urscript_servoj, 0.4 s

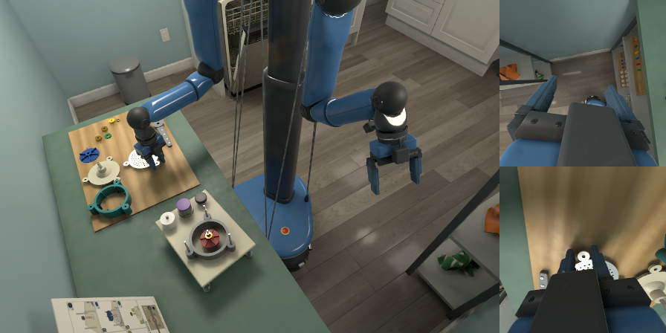R joints 11 -8 103 0 -95 -94, 381 -278 27, 0 0 -100, 99 -12 0, 33. L joints 58 -9 145 0 -109 -18, 254 497 267, 24 40 -88, 66 -73 -15, 94. Torso joints 839. Base. Camera 838 447 930, -52 -35 -78, -52 86 -4
servoj([0.1992, -0.1338, 1.7936, -0.0049, -1.6613, -1.6456]) # right
rq_move(166) # right
servoj([1.0146, -0.1538, 2.5378, -0.0029, -1.8968, -0.3163]) # left
rq_move(0) # left
set_torso([0.839])
set_base([0.000, 0.000, 0.0000])

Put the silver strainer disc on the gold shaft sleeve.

rq_move(255) # right
set_base([0.000, 0.000, 0.0004])
